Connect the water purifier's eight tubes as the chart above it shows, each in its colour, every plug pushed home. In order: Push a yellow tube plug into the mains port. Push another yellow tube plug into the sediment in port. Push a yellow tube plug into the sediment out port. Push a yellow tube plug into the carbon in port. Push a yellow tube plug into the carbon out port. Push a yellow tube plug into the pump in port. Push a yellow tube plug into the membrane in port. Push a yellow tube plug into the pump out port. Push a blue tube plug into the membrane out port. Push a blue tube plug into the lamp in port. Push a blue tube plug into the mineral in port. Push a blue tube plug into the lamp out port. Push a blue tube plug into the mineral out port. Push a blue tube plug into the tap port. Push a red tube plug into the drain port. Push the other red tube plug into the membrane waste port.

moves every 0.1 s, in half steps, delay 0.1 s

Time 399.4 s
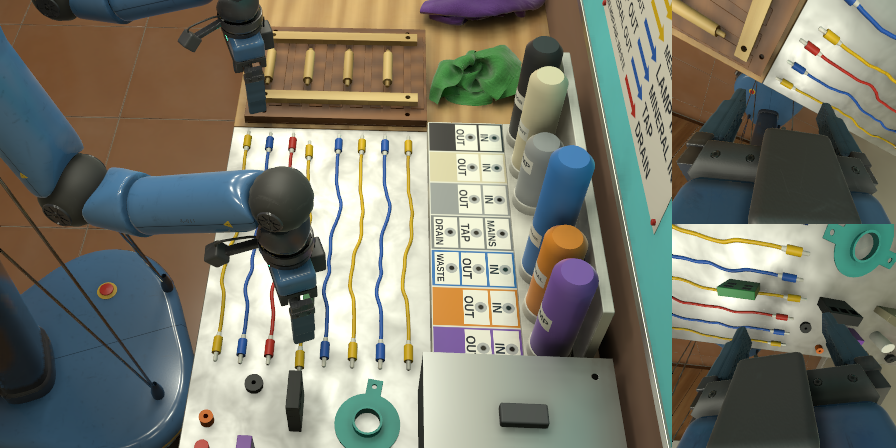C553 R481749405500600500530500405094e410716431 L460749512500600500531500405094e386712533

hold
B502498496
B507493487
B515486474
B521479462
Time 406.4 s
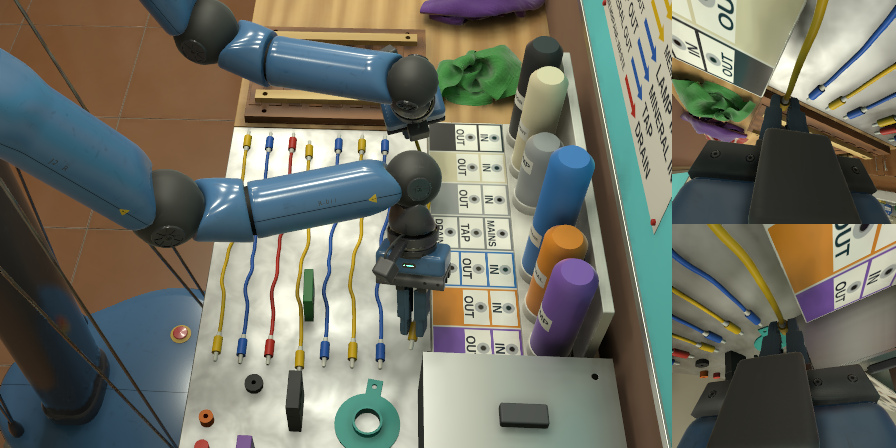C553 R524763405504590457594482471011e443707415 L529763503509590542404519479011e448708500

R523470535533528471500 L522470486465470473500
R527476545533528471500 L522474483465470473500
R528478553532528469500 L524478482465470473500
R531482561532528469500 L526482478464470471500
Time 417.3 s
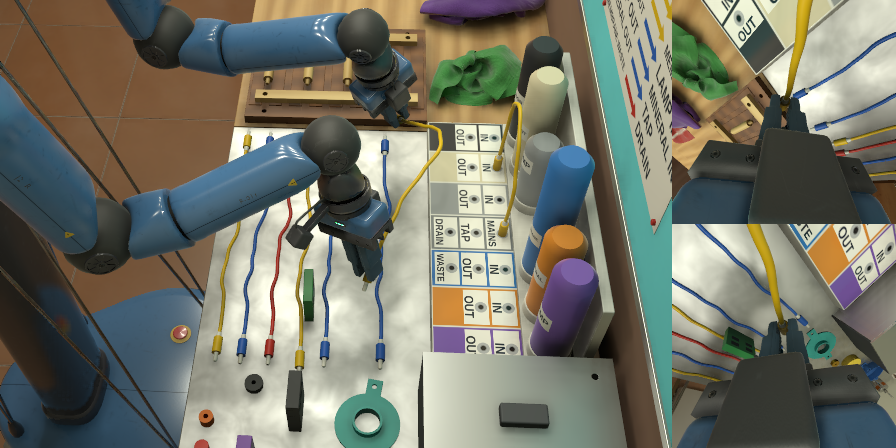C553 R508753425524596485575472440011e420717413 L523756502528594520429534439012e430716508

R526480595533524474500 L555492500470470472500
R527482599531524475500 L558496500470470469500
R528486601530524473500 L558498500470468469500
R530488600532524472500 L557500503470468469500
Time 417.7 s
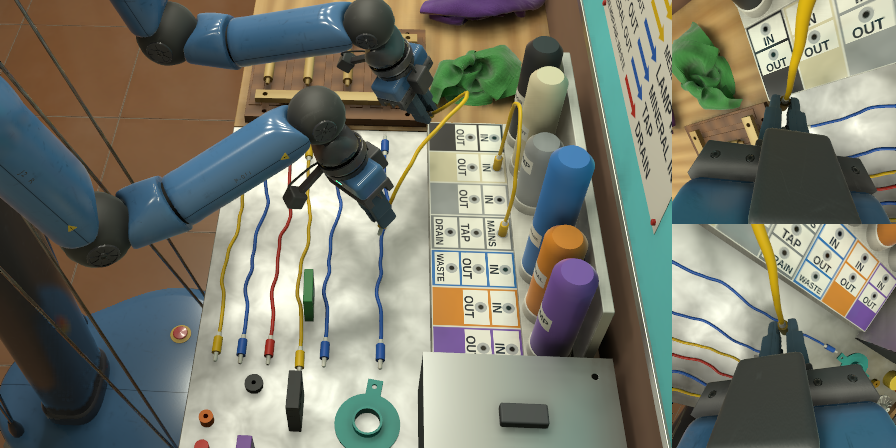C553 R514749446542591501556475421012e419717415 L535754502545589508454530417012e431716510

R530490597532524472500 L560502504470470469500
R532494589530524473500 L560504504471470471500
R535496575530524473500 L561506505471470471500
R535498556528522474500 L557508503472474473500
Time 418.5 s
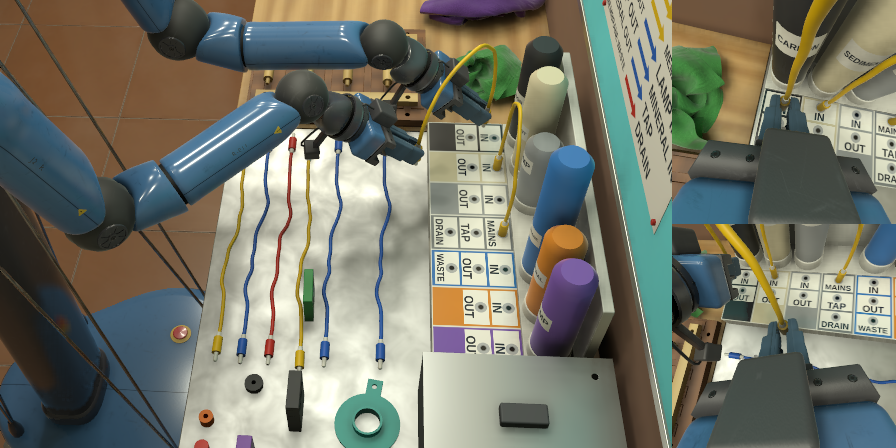C553 R528748475574566515522498402012e419716421 L559757503575566501500501400012e435715511

L503500501499498498500
hold
hold
R500500500 L512512500
L521524498
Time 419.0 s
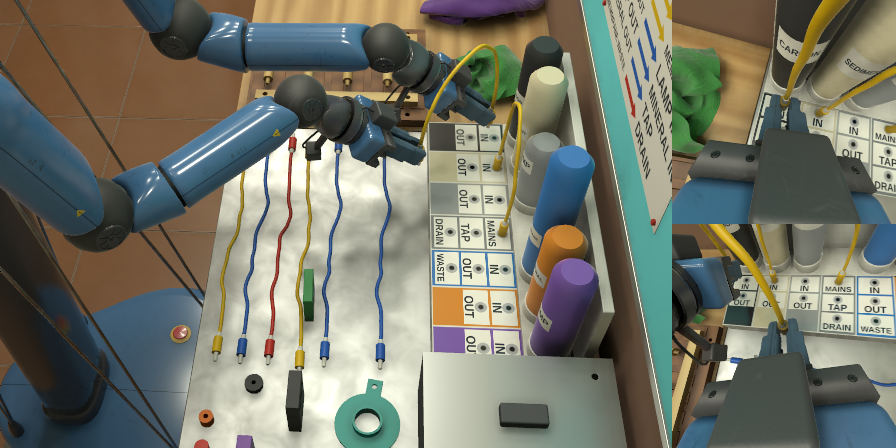C553 R528748475575564515520500402012e418717421 L560757503576565501502499400012e436714511

L518524498502500499500
L506522498
L500518500
L498514501
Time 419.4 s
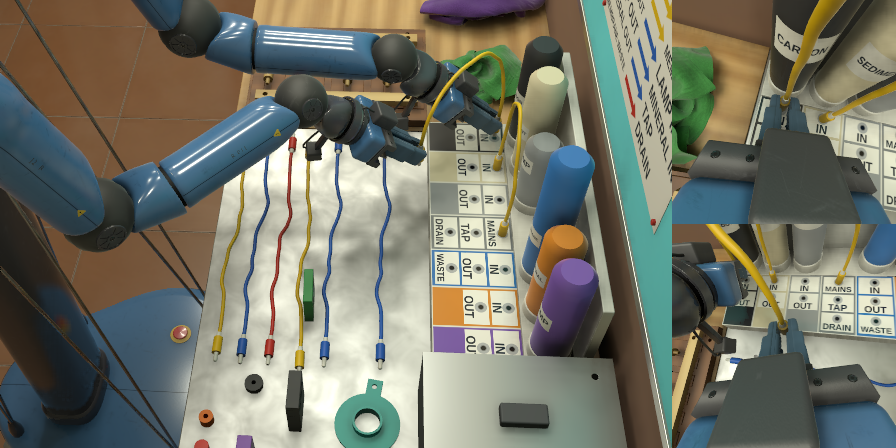C553 R528748475575564515520500402012e418716421 L564762503576565501502500400012e440713510

L498512501499500503500
L496516501501500504500
L496516501
hold
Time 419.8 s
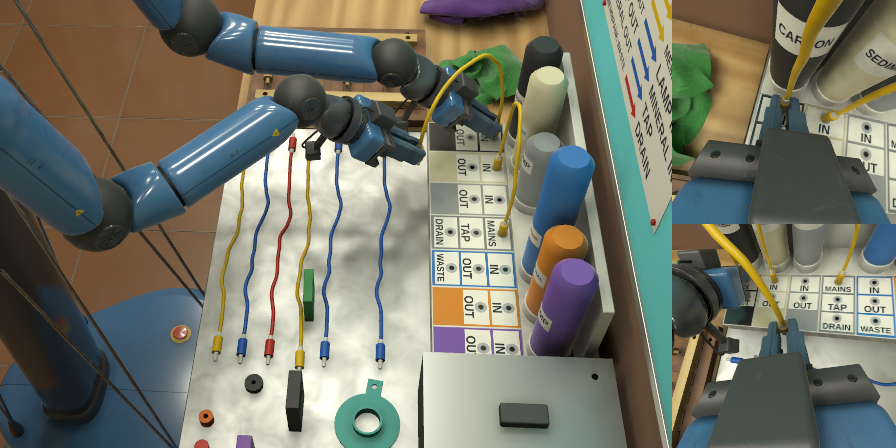C553 R528748475575564515520500402012e418716421 L563764503576565501501500400011e441712510

hold
L496524501500500507500
L494534502
L494538502501500509500
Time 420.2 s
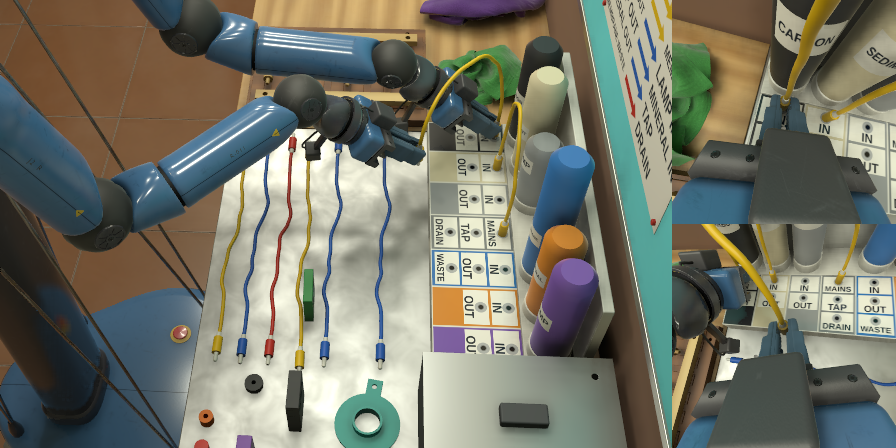C553 R528748475575564515520500402012e418716421 L563765503576565501501500400011e441712510

L489546502500500512500
L489552502500500514500
L489558502
L489558502
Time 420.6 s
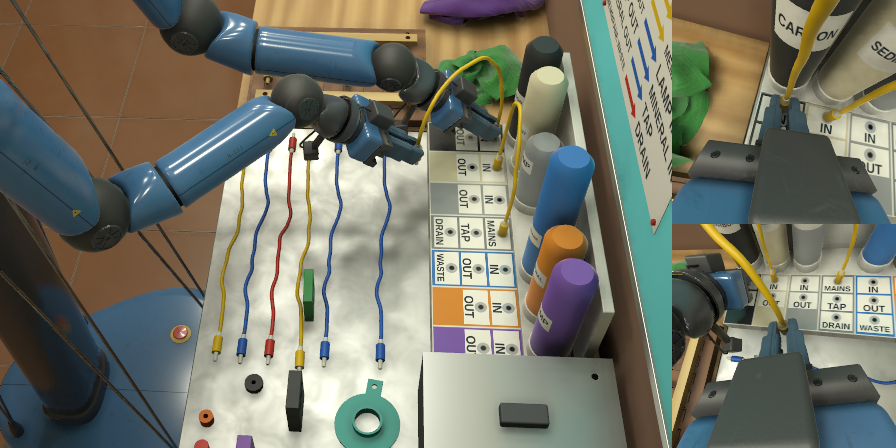C553 R527747474575564515520500402012e418716421 L564766503577564501501501400012e442712510

L492546503
L494522502500500507500
L498500501500500500500
L500494500500500500500
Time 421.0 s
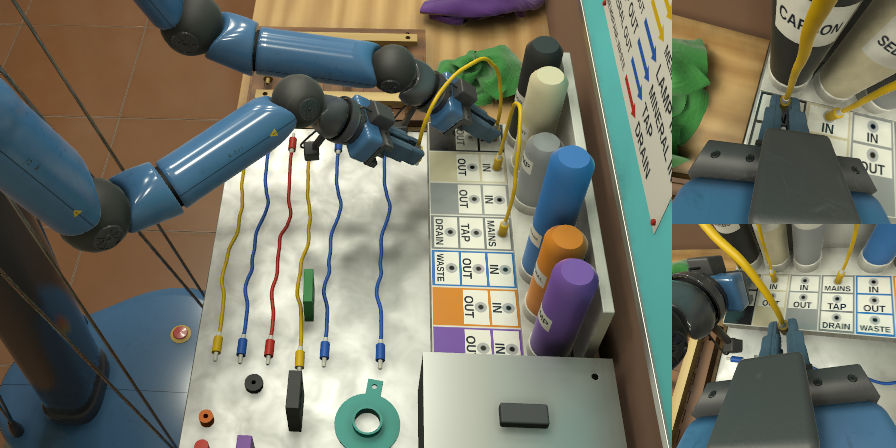C553 R528748474575564515520500402012e418717421 L563767503577564501501500400012e441712510

hold
hold
hold
hold
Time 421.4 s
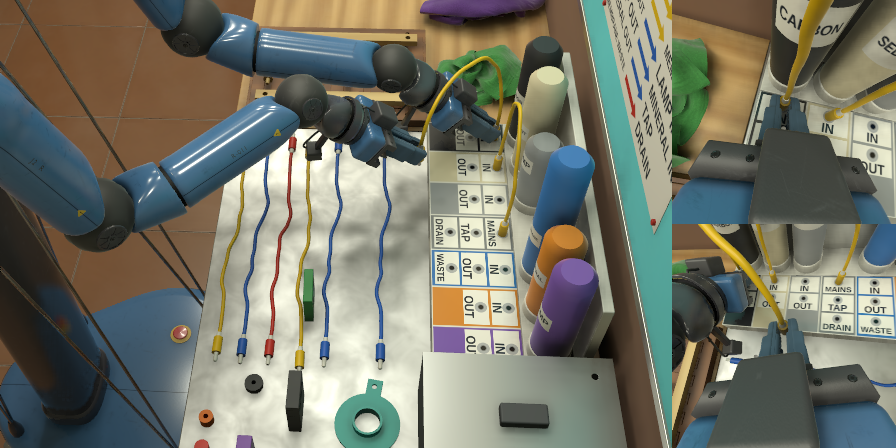C553 R528748475575564515520500402012e418717421 L564767503576565501501500400012e441712510

L500496500500500500507
L498500501500500500512
hold
hold
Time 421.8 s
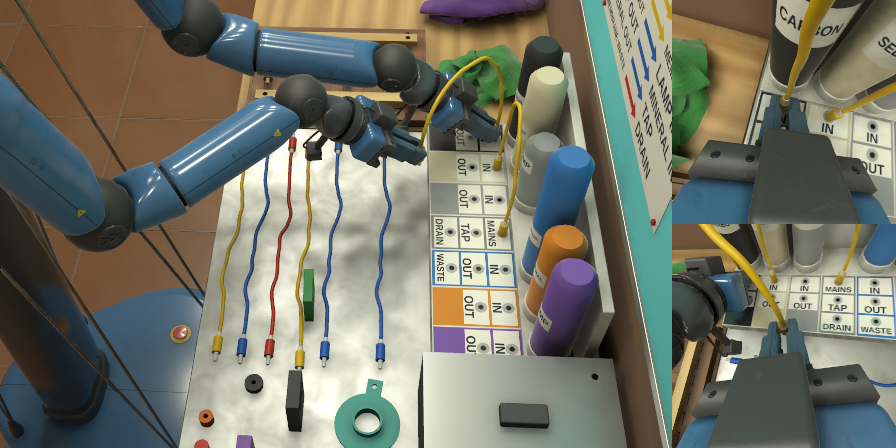C553 R528748475575564515520500402012e418716421 L564767503576565501501500400012e441712510

hold
L497502499
R503500501 L481494500500502500500
R510502501 L459484503500506500500
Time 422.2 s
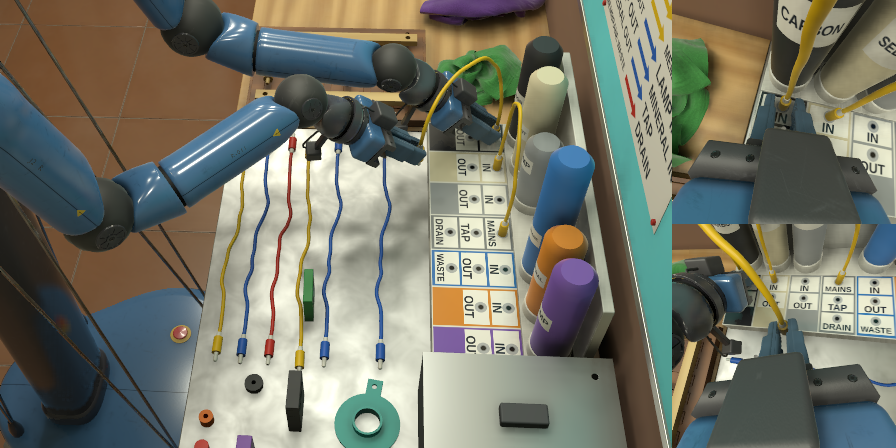C553 R528748475575564515520500402011e418716421 L563767503576565501501500400024e441712510

R529506505500498500500 L441474508500508500500
R547512510 L431468512500508500500
R553514515500498500500 L427466512500508500500
R552518521500496500500 L425466513500508500500
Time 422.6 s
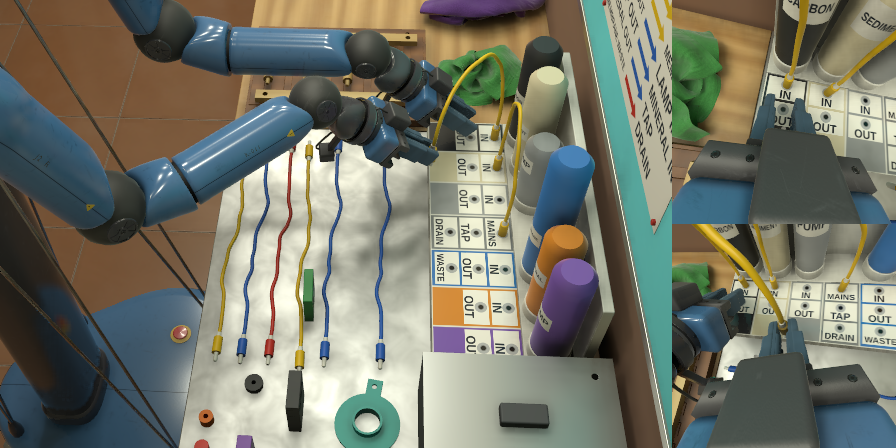C553 R535750476575564516521500402011e424715423 L551761505576565497496500400024e427717512

R543518525 L424464512500508500500
R533514524500498500500 L422464508500508500500
R524512522 L425464506500506500500
R519510521500498500500 L434466505500504500500
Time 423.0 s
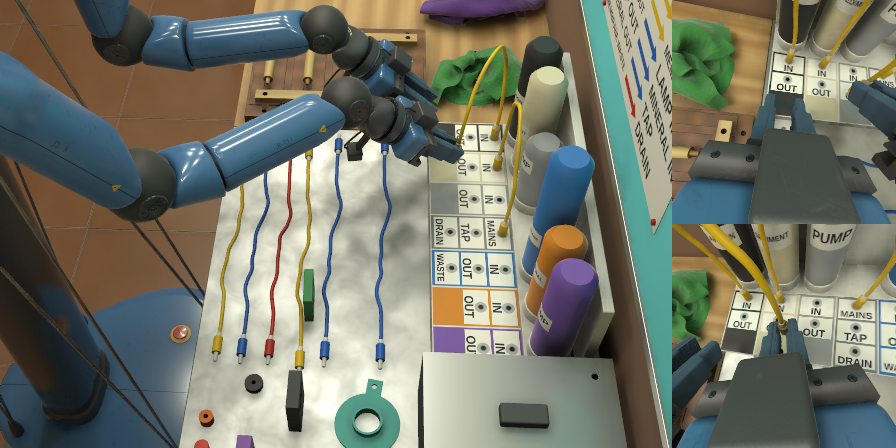C553 R545754481574564517523500403011e433710429 L534754507576565492490500401024e410720514

R515510523 L454478504
R513510523500498500500 L479492502
R507508514 L496498501
hold
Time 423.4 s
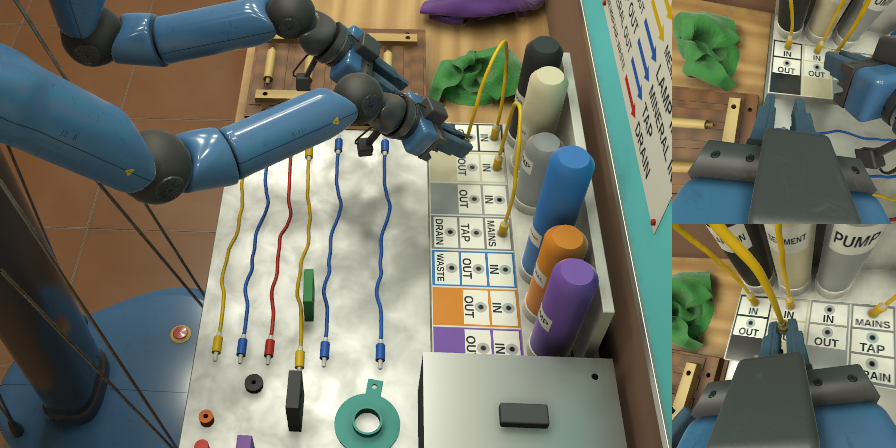C553 R548756486574564518524500403011e438706433 L523748508575565491488500401024e400720514

hold
hold
hold
hold
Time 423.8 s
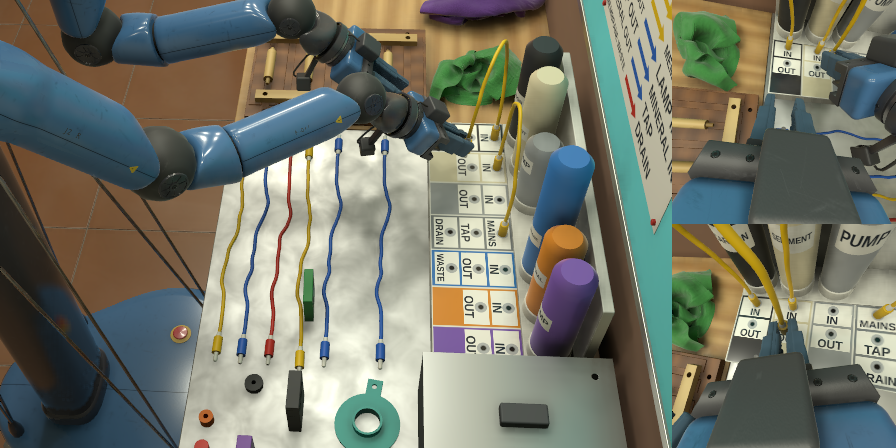C553 R549757486574564518524500403011e439706433 L524748508575565491488500401024e400720514

R512512500
R522524497
R518524498
R507522500
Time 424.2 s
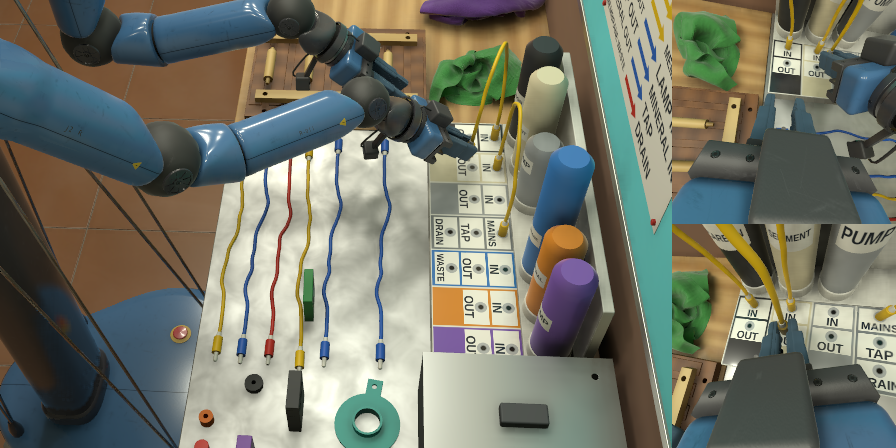C553 R551759486574564518524500403011e441704434 L524748508575565491488500401024e400720514

R503516501
R499512498
R497514499498500501500
R497516499
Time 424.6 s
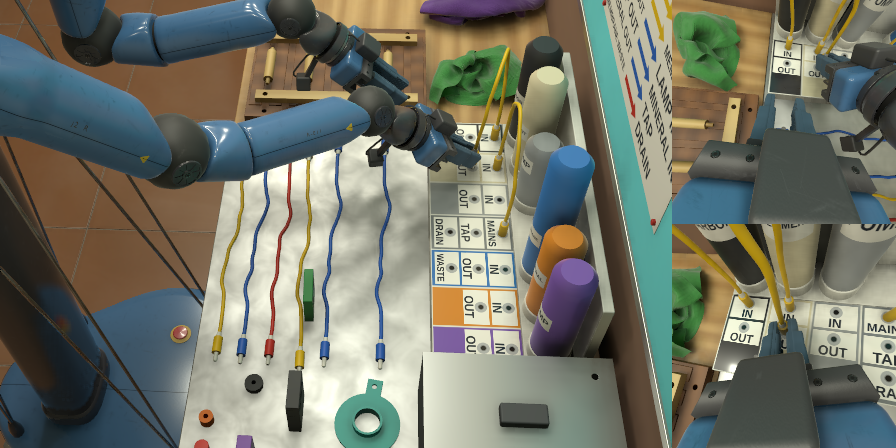C553 R552763486574564518524500403011e444702435 L524748508575565491488500401024e400720514

R496512498498500504500
R496510498
hold
hold
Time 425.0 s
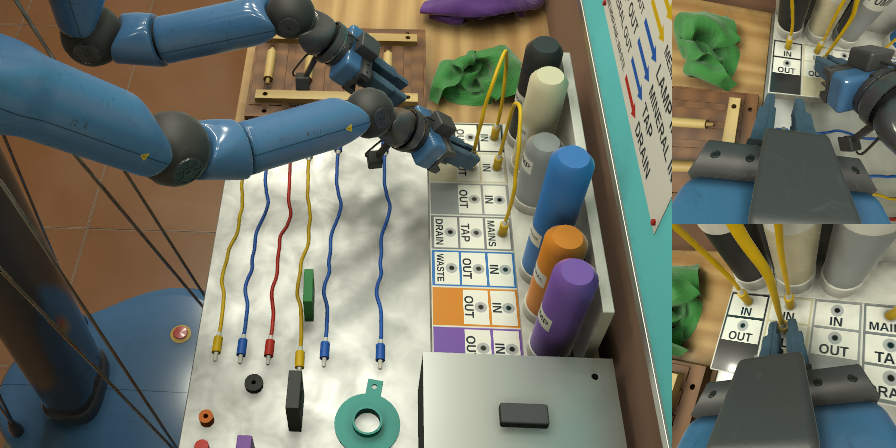C553 R552764486574565518524499403011e444701435 L523748508575565491488500401024e400720514

R498518497 L500500500
R495526496499500506500
R495532496498500508500
R494542494497500509500
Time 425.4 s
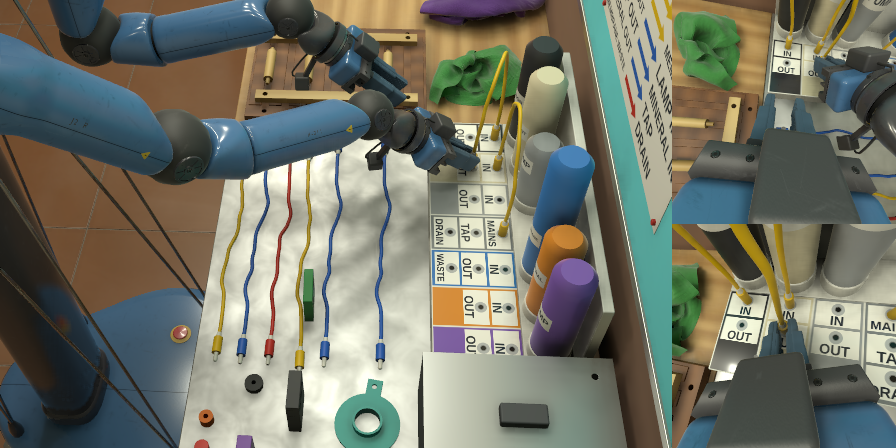C553 R552765486574565518524500403011e445701436 L523748508576565491488500401024e400720514

R491548494495500511500
R491550494
R490546492496502512500
R491542494
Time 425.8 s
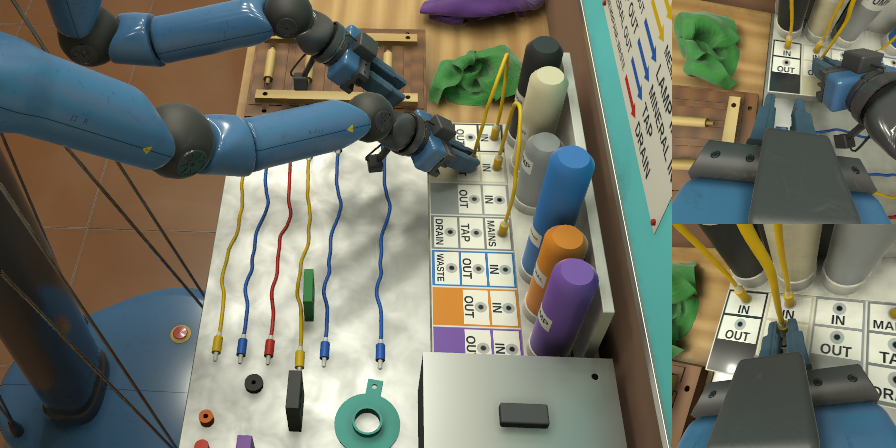C553 R552767486574564518524499403012e447699437 L523748508576565491488500401024e400720514

R495520496499500506500
R499498498502500499500
R499492498
hold
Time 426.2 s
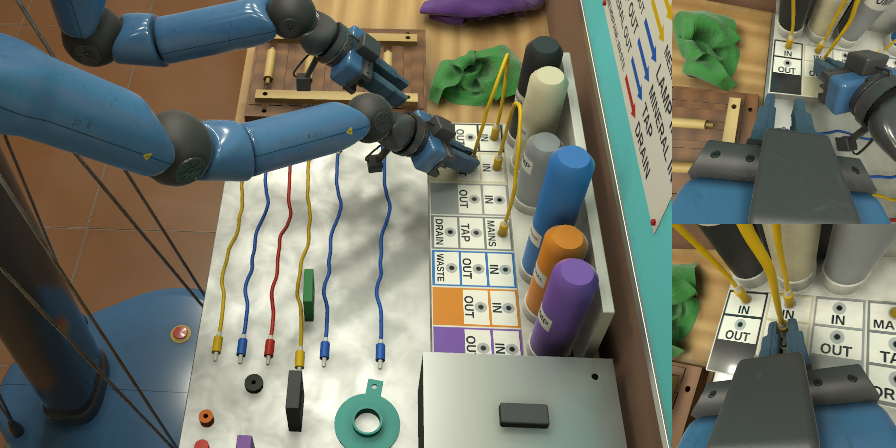C553 R552767486574564518524500403012e444701436 L524749508575565491488500401024e400720514

R500492500501500497500
hold
hold
R499494498500500500507
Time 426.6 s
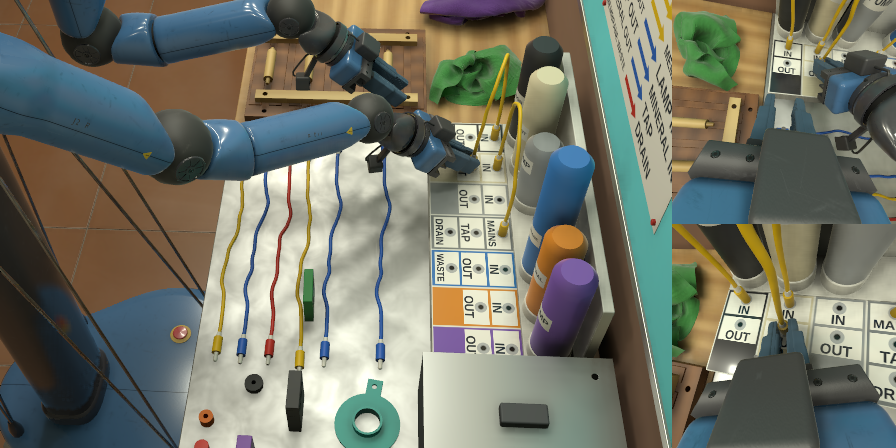C553 R552767486575564518524500403012e445701436 L524748508575565491488500401024e400720514

R499498498500500500512
hold
hold
hold
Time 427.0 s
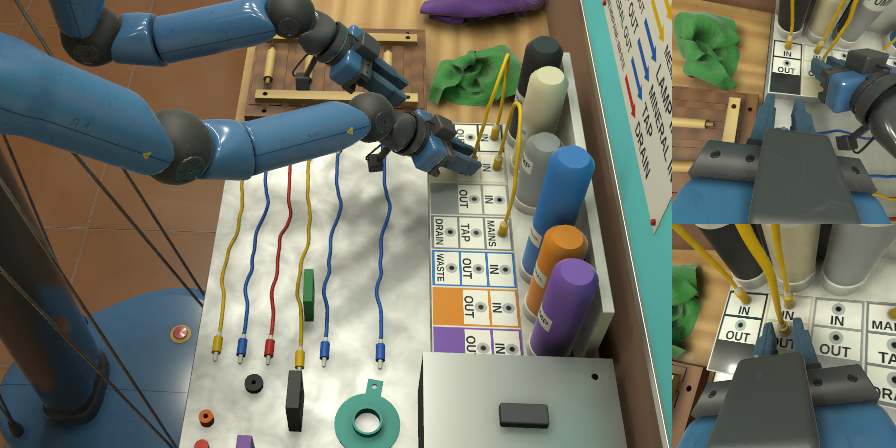C553 R552766486574564519524500403024e445701436 L523748508576565491488500401024e400720514

R498500501 L498500501501502502500
R484494498 L477500501509508506500
R467486493497498502500 L451500501516516513500
R450480478485490510500 L426502501525522520500
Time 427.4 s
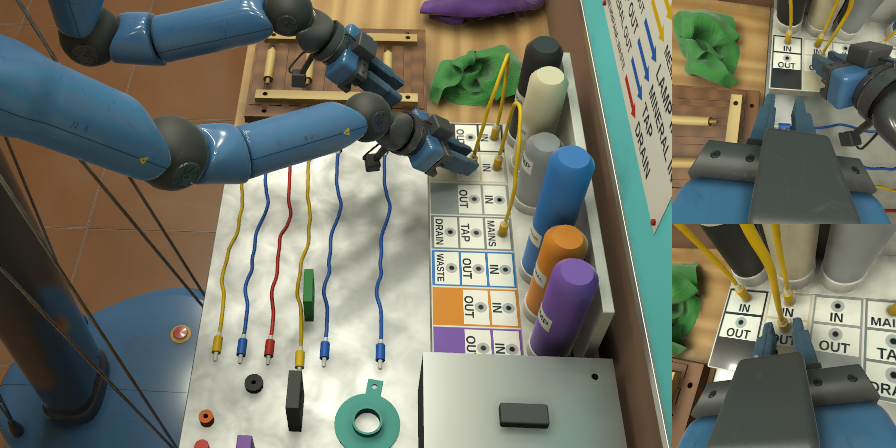C553 R550766485574565518524500403024e443703435 L520749508573568491484504401024e399720514

R439476461474480519500 L412502500531528525500
R429478443468474528500 L405504500534530530500
R424480428463472531500 L407508501534530530500
R419484417462472530500 L415510501533530529500
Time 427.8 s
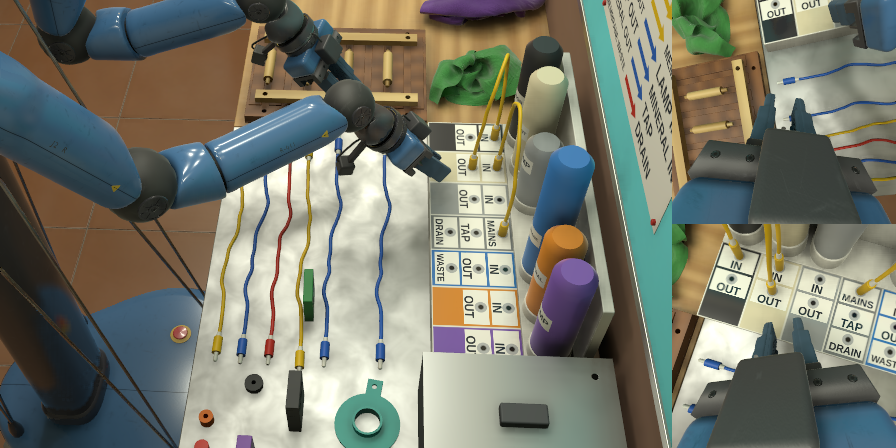C553 R536760476560579514540486410024e433710428 L500749508556583495461521410024e391719514

R415486410464472529500 L418510503533530529500
R412490410467476529500 L425510502532528527500
R409492409468478528500 L432510502531526525500
R406494408469478525500 L436512501528524525500
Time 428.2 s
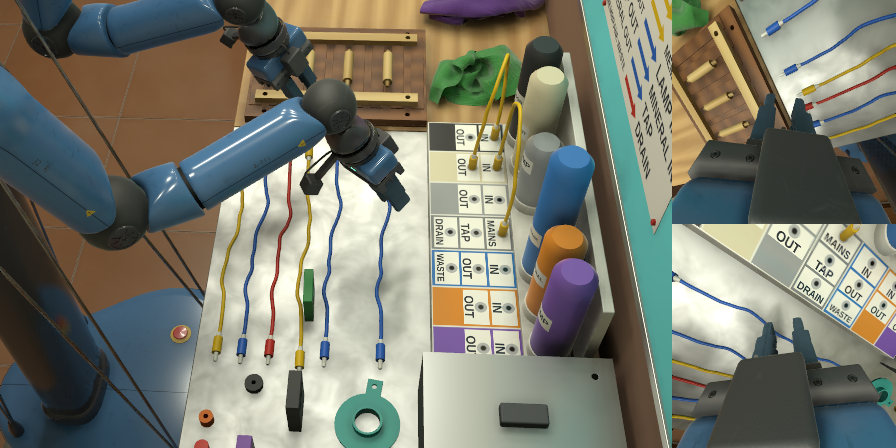C553 R516757456540592502562475425024e424715420 L483751509538592506437531428024e385718517

R404498412469478525500 L443512501527524523500
R404500415469478525500 L448514501527524523500
R402502416470480524500 L452516500526522521500
R401504419470480524500 L455516501524522522500
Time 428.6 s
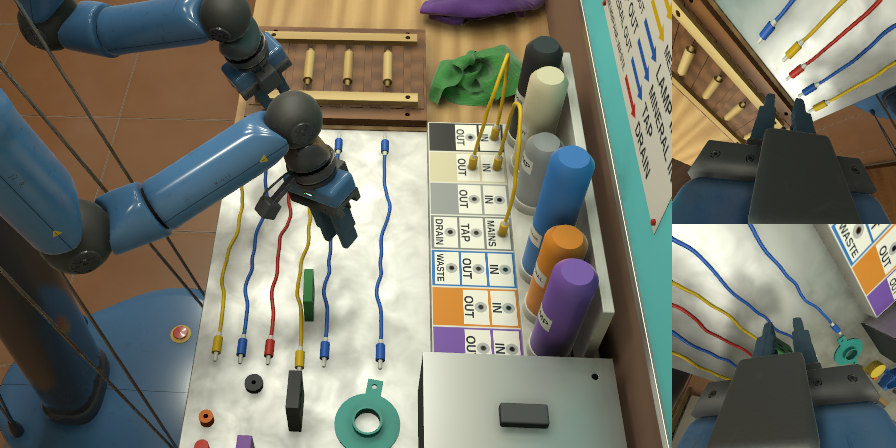C553 R495756437523596486578473444024e413719414 L470754509524595521420531448024e382717521

R398506421470478524500 L458514501525522524500
R396508422469478525500 L462516501527524523500
R396512425466478525500 L464518500529526522500
R397516431465474523500 L467520500529530522500
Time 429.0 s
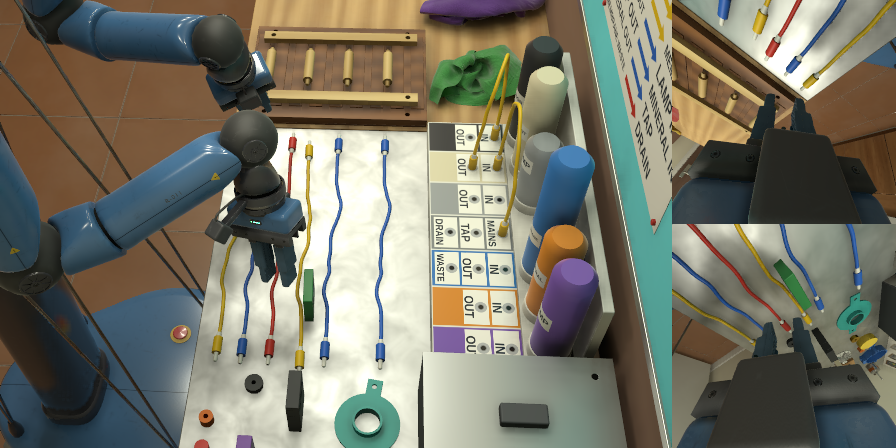C553 R472758420510594468590478463024e398720407 L461758509513592537408525470024e384717524

R402520438467470522500 L471524500529532522500
R420522452468468521500 L478526500528534517500
R444522465470470517500 L487524499523532513500
R468520480475478514500 L494518499518526512500
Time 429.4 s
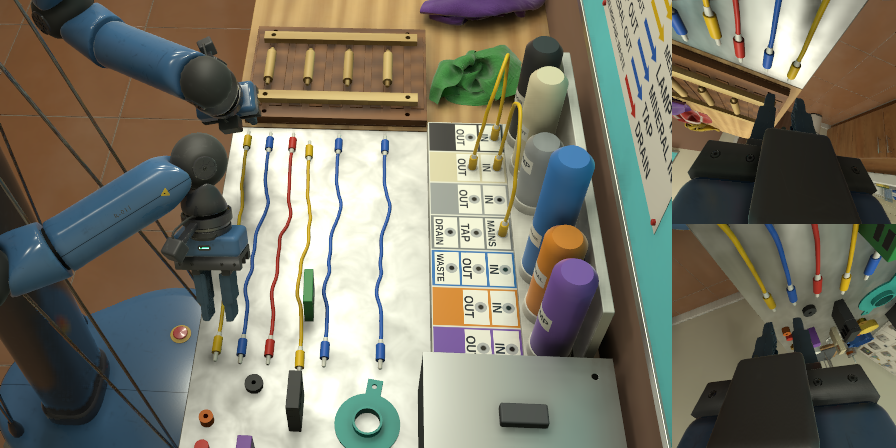C553 R453762408506585447599487490024e383719398 L455763509512584553401514499024e386717528

R488516493483484511500 L500512500513518508500
R499508498 L501508502508508504500
R500502500498498501500
hold
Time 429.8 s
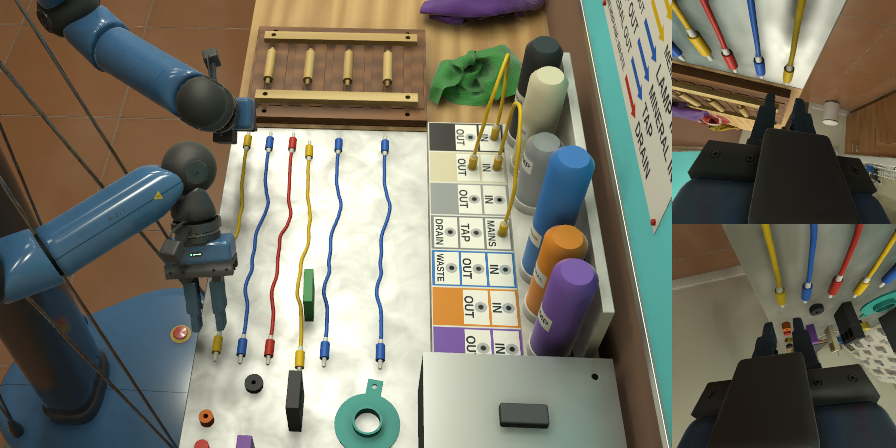C553 R450765406507579439600493502024e381718395 L455766509513579559401508511024e388718528

hold
hold
hold
R506518501498504504500 L502518499503498505500
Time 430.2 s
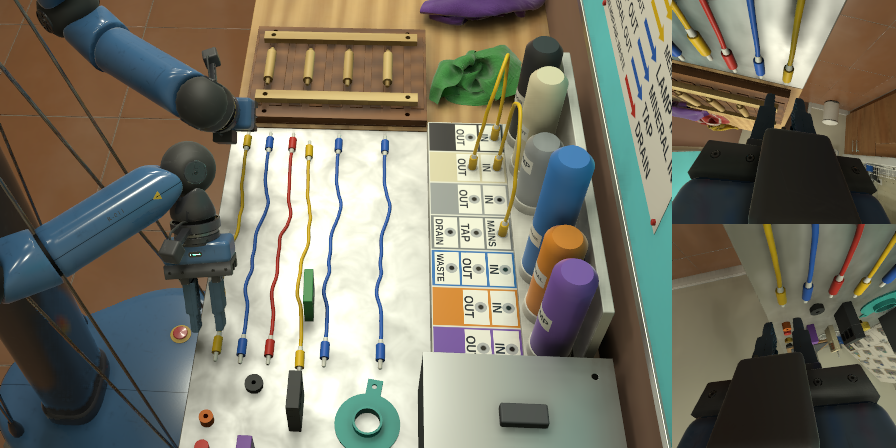C553 R450765406507579439600492502024e381718395 L455766509513580559401509511024e388718528

R508538502496508508500 L504536495505494508500
R506542501495508511500 L505538497507492510500
R503538501495508511500 L502536499507492510500
R503530501 L499530498504494507500
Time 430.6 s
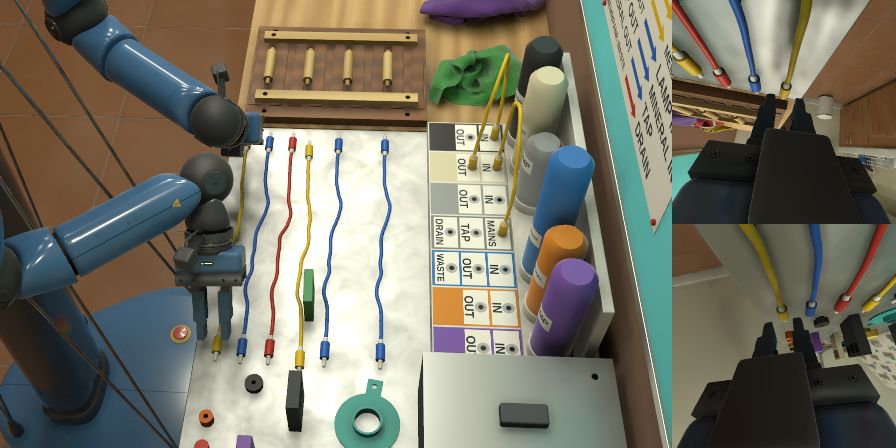C553 R451773406499577436600499497024e386719398 L456773509506577563400502507024e392719525

R500522500 L499520498
R498510501 L500510500
hold
hold
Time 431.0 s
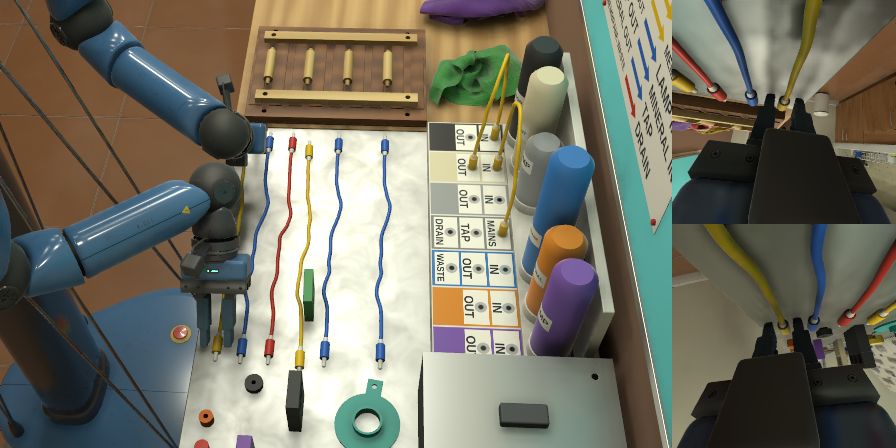C553 R451777406497576436600500495024e388719400 L456777509503577564400500505024e394719522

R500500500500500500476 L500502500500500500476
hold
hold
hold
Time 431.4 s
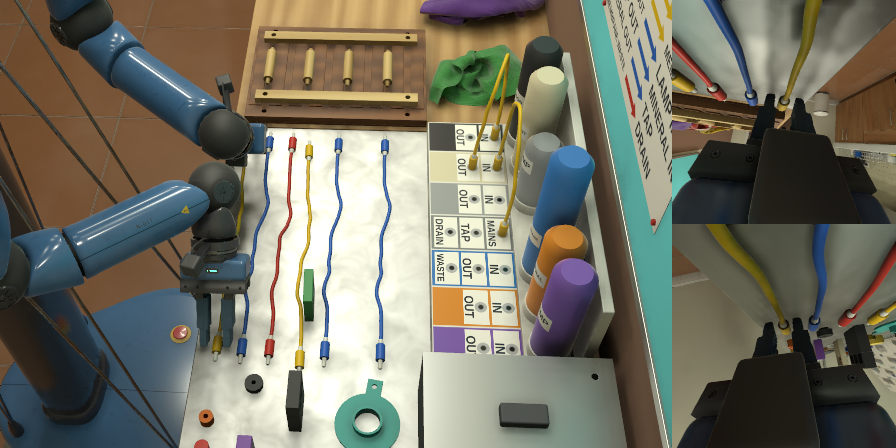C553 R451777406497577436600500495015e388719400 L456777508503576564400500505017e394719522

hold
hold
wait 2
R503478501505504497500 L500486500494496494500
R507454503511510491500 L504468499488488489500
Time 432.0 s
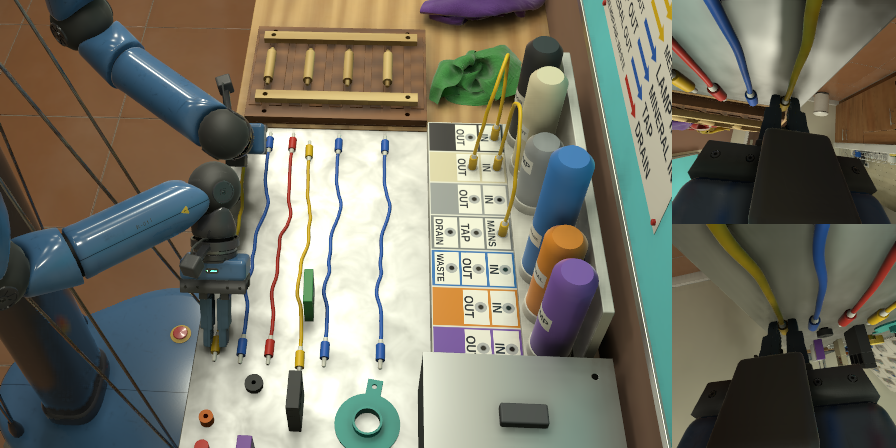C553 R451776406497577436600500495011e388719400 L456776508503577564400500504012e394719522

R515442505520516482500 L512456497481480482500
R525438505528520477500 L520452494475474476500
R538440511530524476500 L533454492472470473500
R553446518528526474500 L547458491471470471500
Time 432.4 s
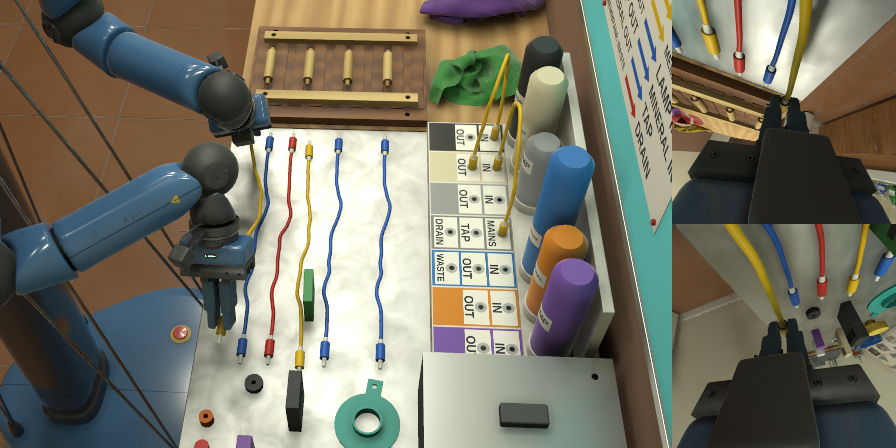C553 R456763408501587451597488481011e384719399 L459767508506586551402515486012e391719524

R568454527530526473500 L558464490469470470500
R581462536531526475500 L568470491469470470500
R590470546531524475500 L577474490470468469500
R597476553530524473500 L584476490471470471500
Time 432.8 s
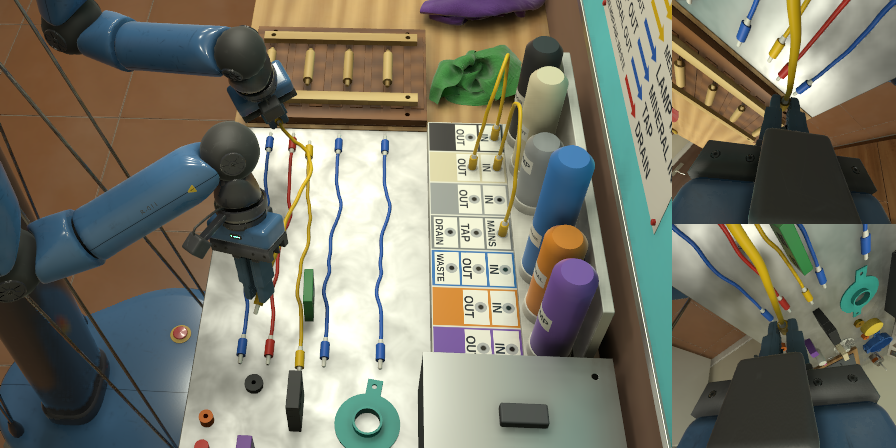C553 R472753415511595471587477457011e391720404 L473759505517593532414530458011e391719520

R599482560528524474500 L585482492472472473500
R601486563527522475500 L587486493472472473500
R599492564528520477500 L585490495474474474500
R599496567526520478500 L584492497475476476500
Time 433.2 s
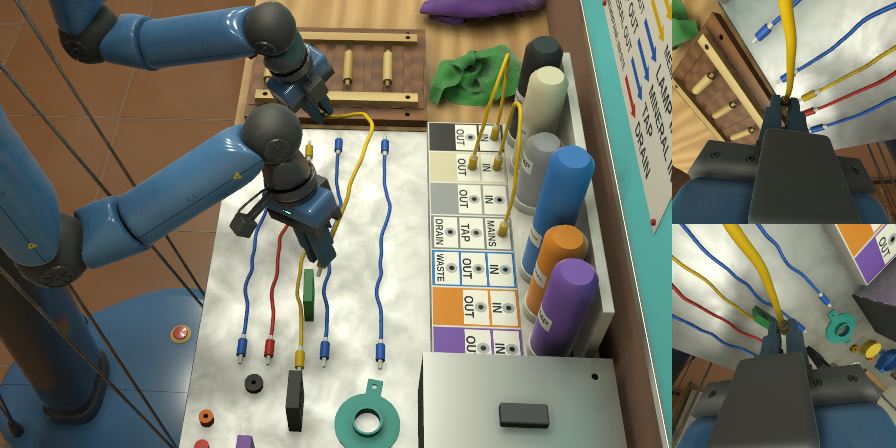C553 R494750428526596489573473437011e405720409 L492755504531594517433534434011e399720516

R597500568523518477500 L584494497477478477500
R597502571523518477500 L582496497477478477500
R595504572525518479500 L582498497477476477500
R594506570525518479500 L583498498477476477500
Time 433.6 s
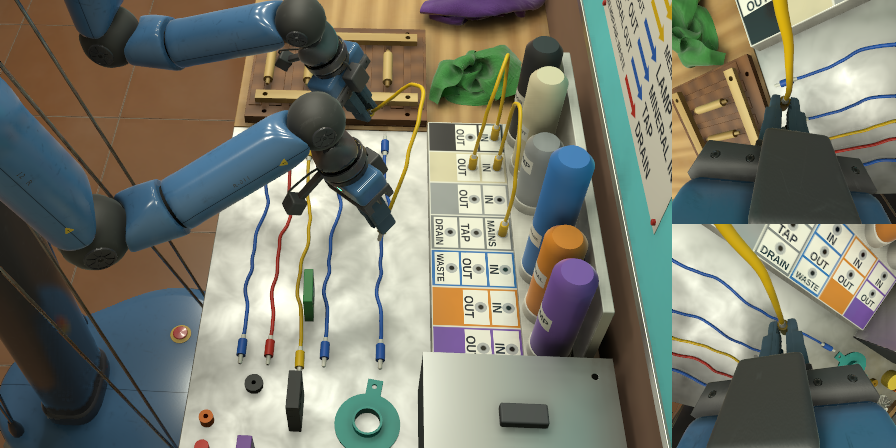C553 R516750443541591501557475422011e418717414 L511754503545589507453530417012e407720513

R595510569523518477500 L584500500477478477500
R595512569525520476500 L582504501477476477500
R596516566528520477500 L584506500475474476500
R593518561527520475500 L585506502472474473500
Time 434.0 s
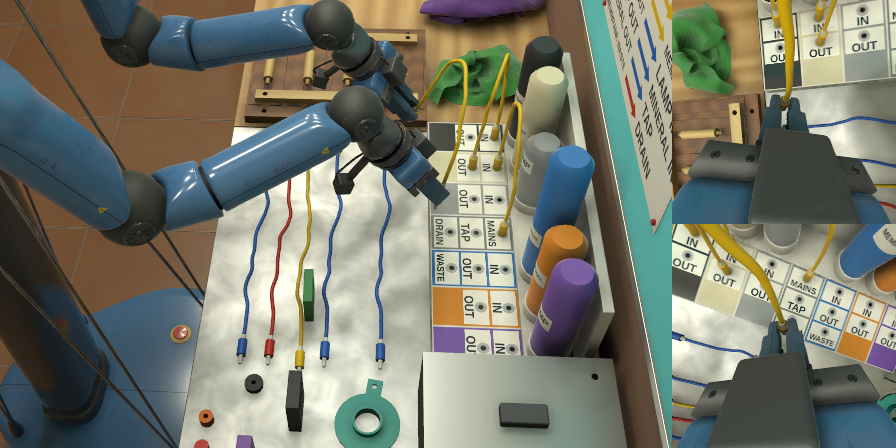C553 R538752458556582510541484410011e430713420 L530755503559581502475521405012e416719512

R582518549527522475500 L577506500474474474500
R571518535525520476500 L564508499475474476500
R549516520520514482500 L548508500482480480500
R529512507514510488500 L531506499488488486500
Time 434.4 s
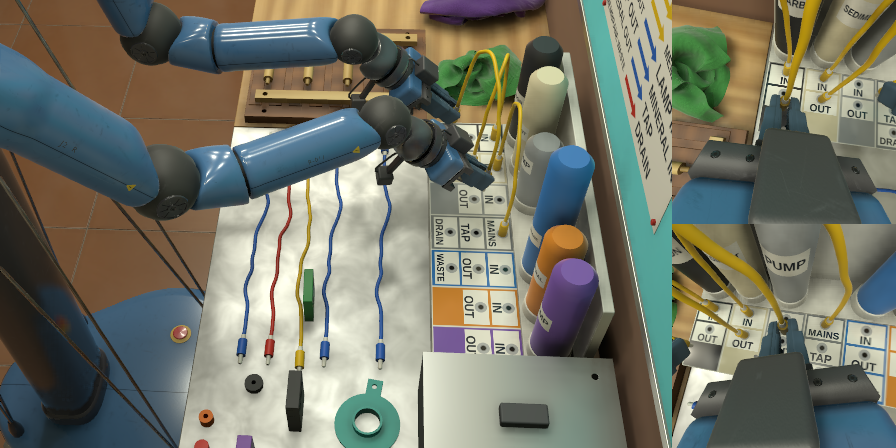C553 R556756468571569515524497403012e441707426 L547756504573568500497504400012e424718512

R513508501507506493500 L512502497493494493500
hold
hold
hold
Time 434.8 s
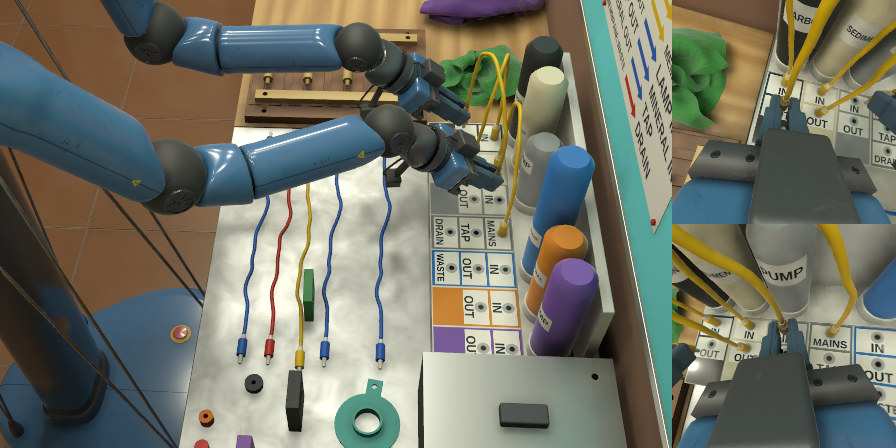C553 R559757468575565516520500402012e443705427 L550757504576565500501499400012e425718512

R510510501 L512512500
R519522500 L522524500502498499500
R516524499499500498500 L517524501
R506524498 L507522500
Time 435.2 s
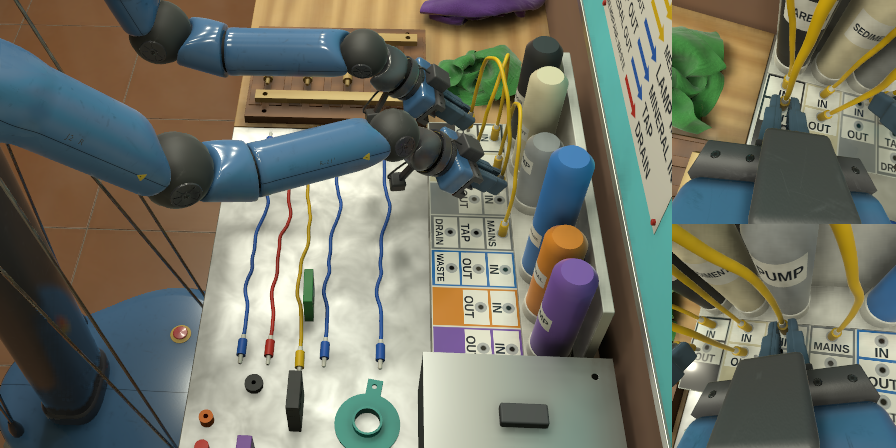C553 R561760468575565516521500402012e446703428 L552760504576564501502500400012e428717511

R500518500 L502516499
R497512499 L497512499
R497512499499500503500 L497514499501500502500
R497516499 L498518501501500504500
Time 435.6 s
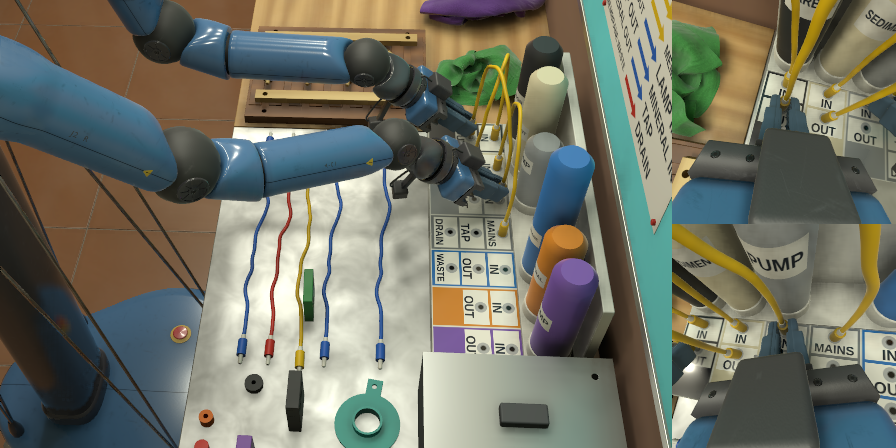C553 R562764468575564516521500402012e448702429 L553764504577564501502500400012e429717511

R499516498 L498516501
hold
hold
hold
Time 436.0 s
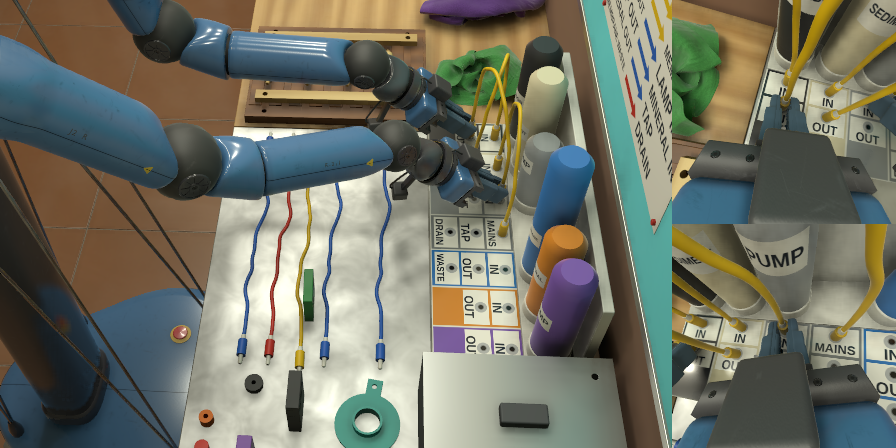C553 R562765468575564516521500402012e449700429 L553765504576564502502500400011e430716511

hold
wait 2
R496518498499500506500 L498518501501500504500
R496528498497500507500 L497528502500500507500
R496538498497500507500 L497538502501500509500
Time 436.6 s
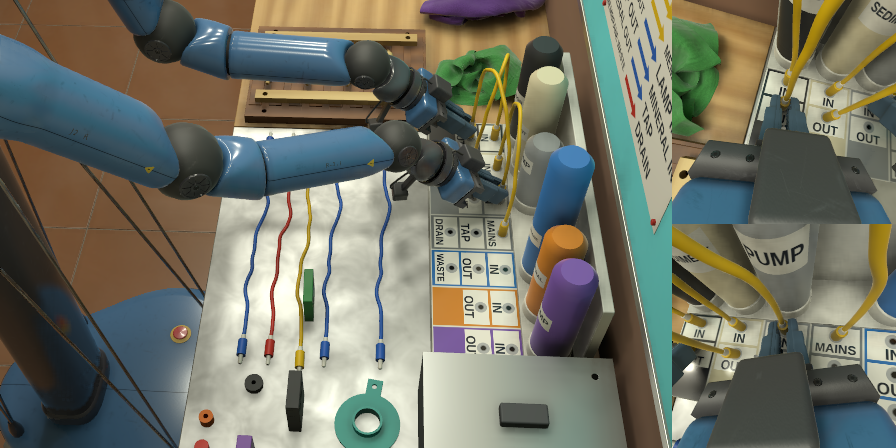C553 R562765468575565516521500402012e449700429 L553765504576565502502500400011e430716511

R496548498498500511500 L497548502500500512500
R498554497497500514500 L497554502
R498554497 L497556502500500514500
R495552496496500512500 L495554503
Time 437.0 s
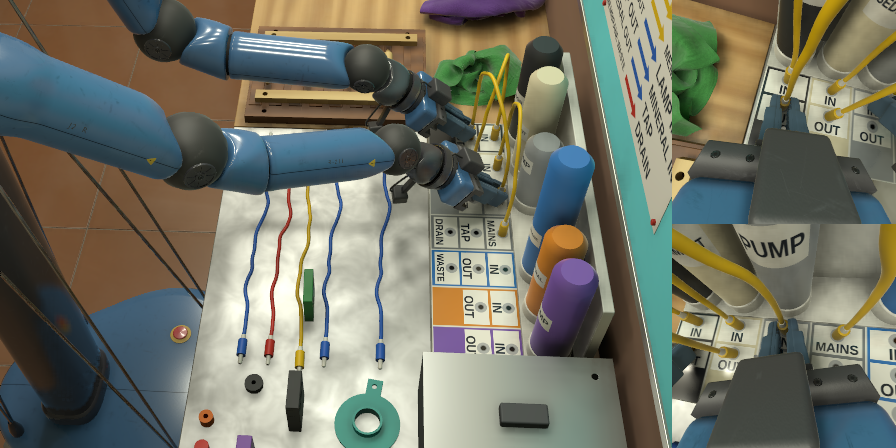C553 R562767468575565516521500402012e453697431 L553767503577564502502500400012e431716511

R495548496 L495548503
R496524498498500508500 L497524502499500510500
R497498499500500500500 L498500501499500503500
R497492499 L498494501500500500500
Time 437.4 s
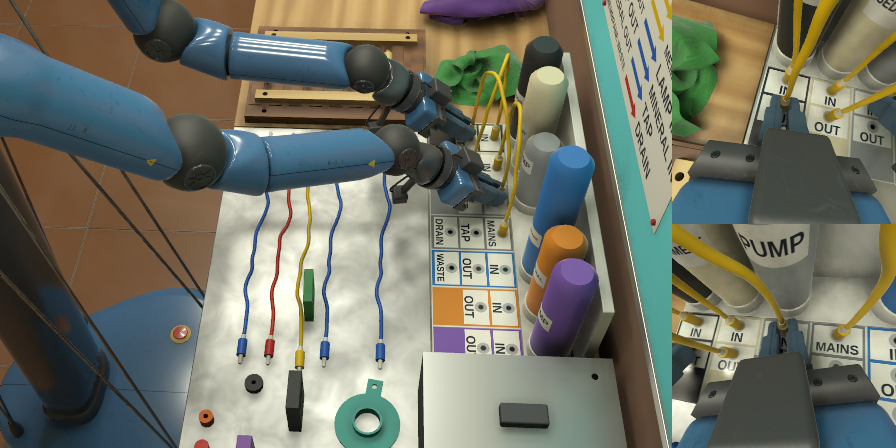C553 R562767468575564516521500402012e451699430 L553767504577564502502500400011e431716511

hold
hold
R497494499499500498507 L498496501500500500508
R497498499500500500512 L498498501500500500513
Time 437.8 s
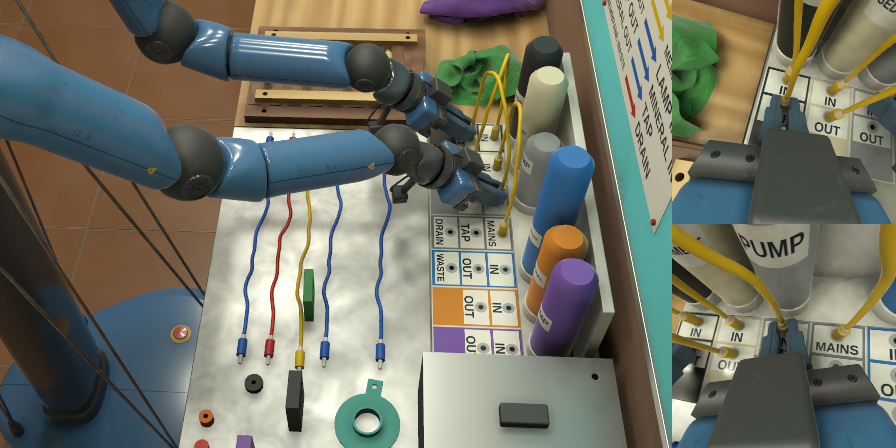C553 R562767468575565516521500402012e449701429 L553767504576564501502500400011e430717511

L496500501
hold
hold
hold
